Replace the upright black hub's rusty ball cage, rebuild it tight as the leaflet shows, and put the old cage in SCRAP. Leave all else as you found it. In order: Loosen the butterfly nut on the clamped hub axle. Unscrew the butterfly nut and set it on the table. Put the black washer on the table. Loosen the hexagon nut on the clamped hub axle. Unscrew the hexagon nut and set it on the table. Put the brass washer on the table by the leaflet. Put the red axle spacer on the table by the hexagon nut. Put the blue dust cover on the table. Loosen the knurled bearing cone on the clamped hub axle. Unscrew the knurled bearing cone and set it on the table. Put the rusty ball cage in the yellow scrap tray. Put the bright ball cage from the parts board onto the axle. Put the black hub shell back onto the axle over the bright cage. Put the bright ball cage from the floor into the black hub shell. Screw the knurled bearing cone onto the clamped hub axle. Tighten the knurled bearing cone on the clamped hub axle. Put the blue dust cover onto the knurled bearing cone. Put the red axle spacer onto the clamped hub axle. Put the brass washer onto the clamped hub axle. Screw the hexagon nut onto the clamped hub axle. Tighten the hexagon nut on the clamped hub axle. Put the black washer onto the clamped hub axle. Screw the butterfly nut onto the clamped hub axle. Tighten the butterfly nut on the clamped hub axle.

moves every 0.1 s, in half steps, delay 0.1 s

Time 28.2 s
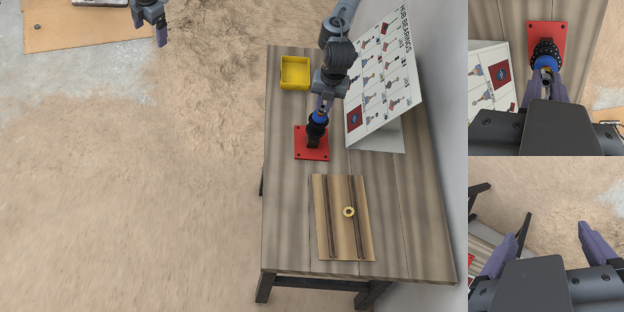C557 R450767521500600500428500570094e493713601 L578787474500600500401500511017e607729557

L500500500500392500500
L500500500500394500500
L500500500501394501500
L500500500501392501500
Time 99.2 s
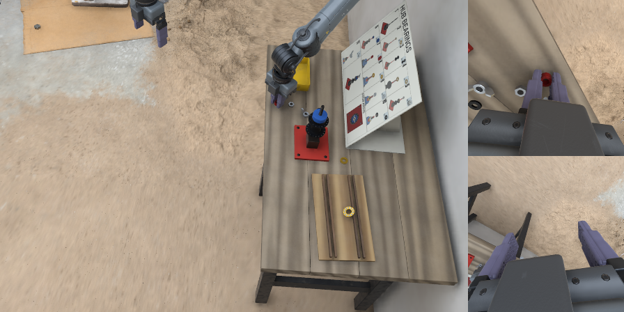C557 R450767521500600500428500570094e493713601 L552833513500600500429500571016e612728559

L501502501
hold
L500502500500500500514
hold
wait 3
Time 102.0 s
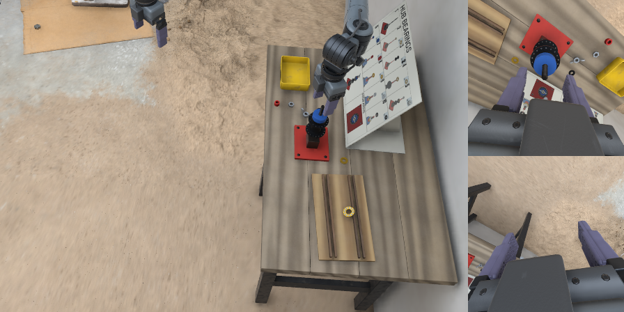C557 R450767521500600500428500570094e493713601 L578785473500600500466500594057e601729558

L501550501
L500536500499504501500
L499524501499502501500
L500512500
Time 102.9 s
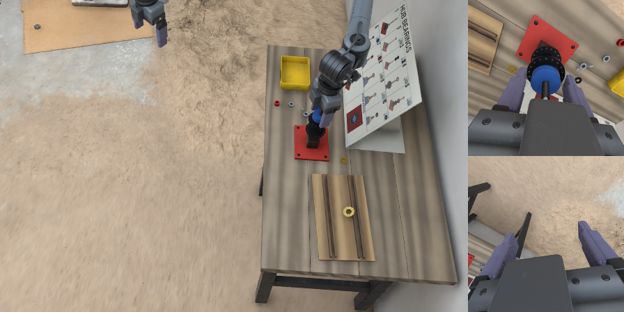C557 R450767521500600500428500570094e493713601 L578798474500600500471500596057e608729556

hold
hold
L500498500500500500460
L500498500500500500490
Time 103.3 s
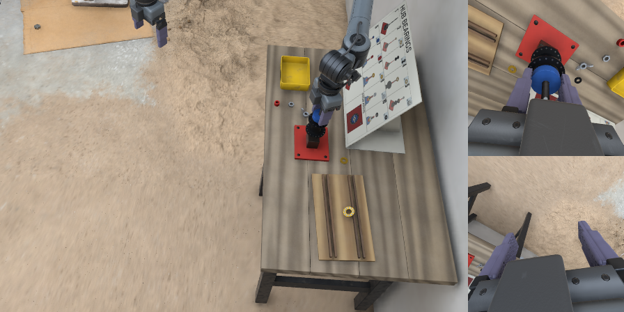C557 R450767521500600500428500570094e493713601 L578797474500600500471500596042e608729556

L500500500500500500490
L500500500500500500490
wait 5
L500490500
L500476500
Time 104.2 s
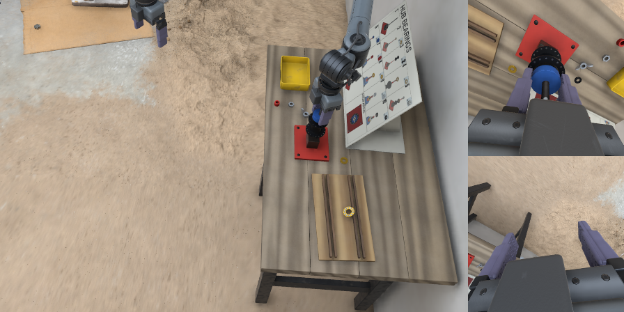C557 R450767521500600500428500570094e493713601 L578797474500600500471500596042e608729556

L499458499500496500500
L499442499501492499500
L500438500501492499500
L496444501500492500500
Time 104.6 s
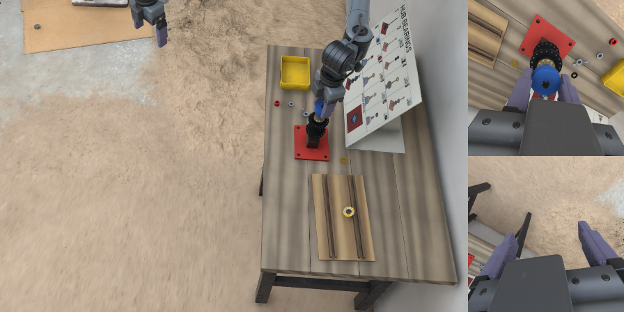C557 R450767521500600500428500570094e493713601 L578785474500600500466500594041e601729558

L479456504500490500500
L456472508500490500500
L432500515500488500500
L416532519500484500500
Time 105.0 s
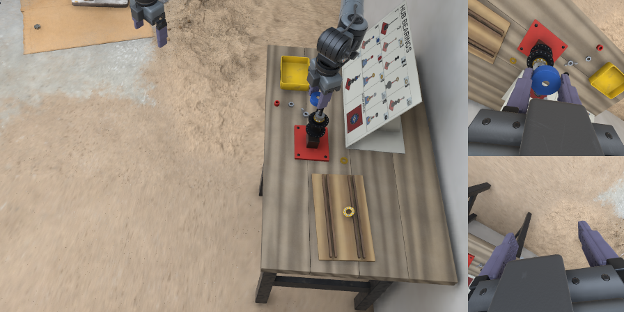C557 R450767521500600500428500570094e493713601 L571779475500600500460500592041e598729559

L422562516500482500500
L437582512500480500500
L454596510501480501500
L466604507500482503500
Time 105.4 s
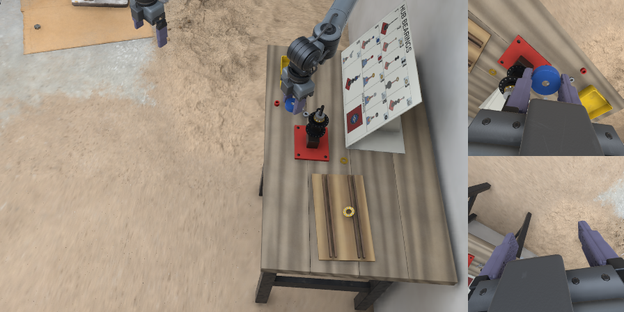C557 R450767521500600500428500570094e493713601 L555793478501600500448500585041e602729554

L477606505499482501500
L486604502499484501500
L490598501499486501500
L493586501499488501500
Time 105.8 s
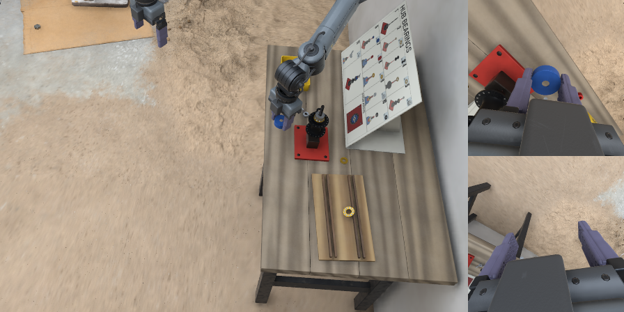C557 R450767521500600500428500570094e493713601 L551816479500600500437500578041e602728546

L497568500499492501500
L499554499
L499538499
L500522500
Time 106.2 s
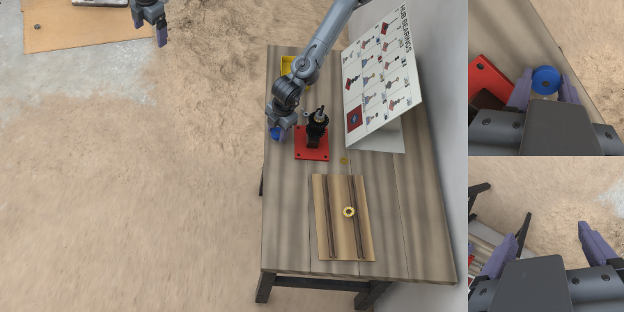C557 R450767521500600500428500570094e493713601 L550831479500600500433500575041e597726539

L501510501
L501504501
hold
hold
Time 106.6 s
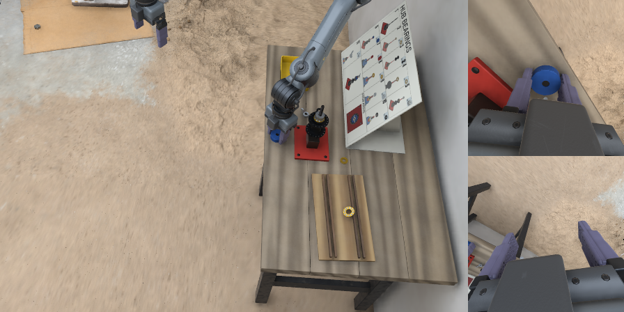C557 R450767521500600500428500570094e493713601 L550833479500600500434500575041e596725537

L500500500500500500514
hold
hold
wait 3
L499490499
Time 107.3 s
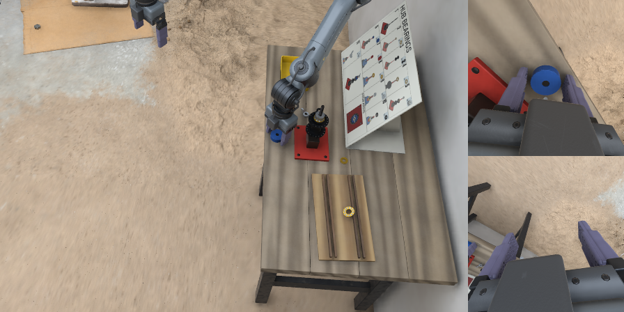C557 R450767521500600500428500570094e493713601 L550833479500600500434500575055e596725537

L499470499
L501444501500518500487
L503420500500552500500
L507408499501580499500
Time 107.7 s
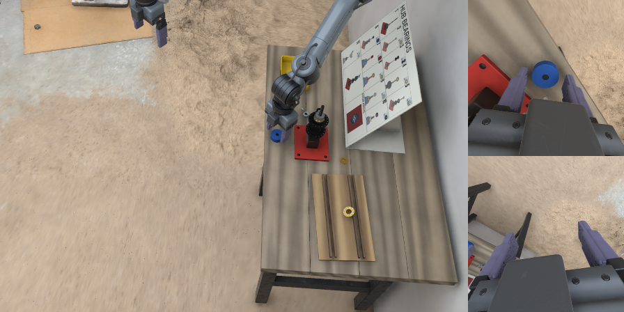C557 R450767522500600500428500570094e493713601 L550824479500600500442500581055e602727542

L509408497501592499500
L511414498500596500500
L516418496500598500500
L521422494501598499500
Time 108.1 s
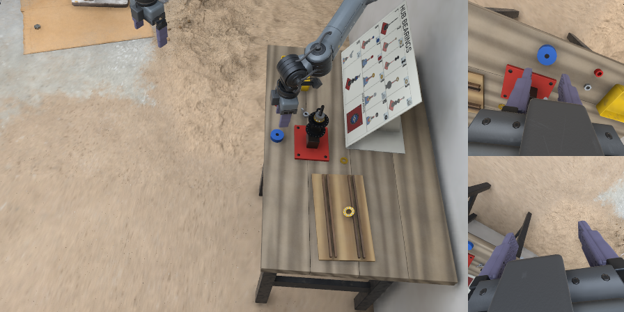C557 R450767521500600500428500570094e493713601 L551806479500600500498500600042e607727543

L524426494501598499500
L531430493500598500500e441502522
L540438490500594500500e424500536
L548450490501592499500e421496536
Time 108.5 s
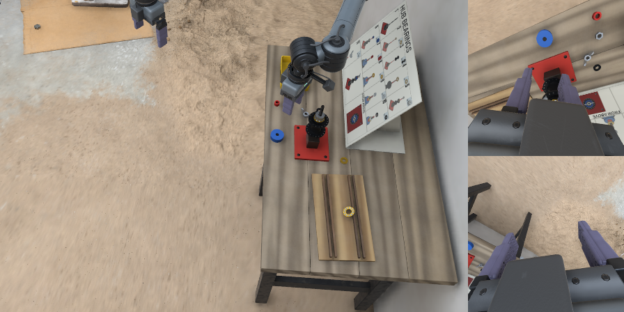C557 R450767521500600500428500570094e493713601 L557790478500600499565501576042e600728546

L557464491501590499500e443494526
L564476489501588499500e474496519
L567494487501586499500e504502510
L560516488501580499500e532506502
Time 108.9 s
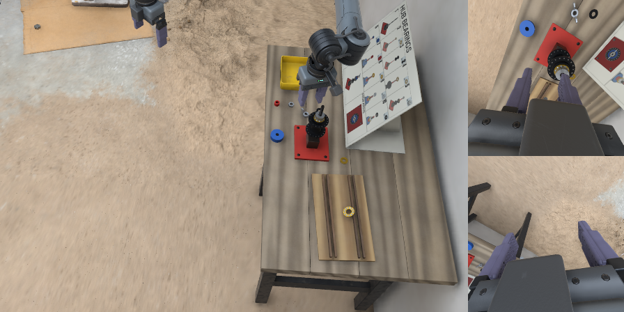C557 R450767521500600500428500570094e493713601 L569781475499600500598501518042e588727552

L534540493499574499500e565510494
L510556496497566500500e585506483
L503558500500556500500e586500472
L500550500500542500500e573496467
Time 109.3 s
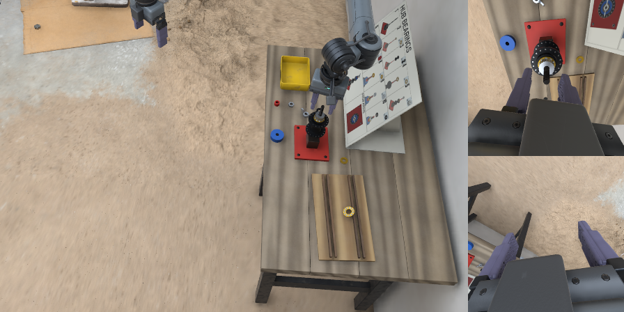C557 R450767522500600500428500570094e493713601 L577789473500600500593500463042e600728551

L499536501500522500500e552496476
L500522503501506501460
L499508501500500503460
L499502499499498501460
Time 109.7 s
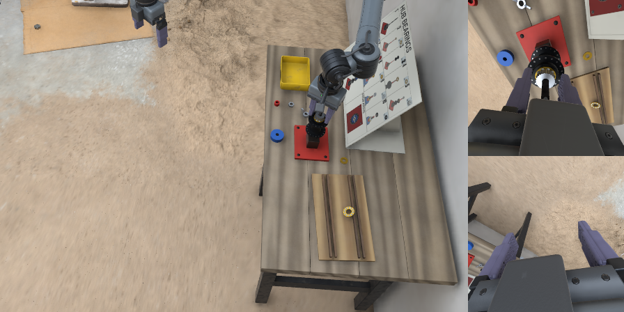C557 R450767521500600500428500570094e493713601 L578797474500600500584500445042e612728545

hold
L500500500500500500472
hold
hold
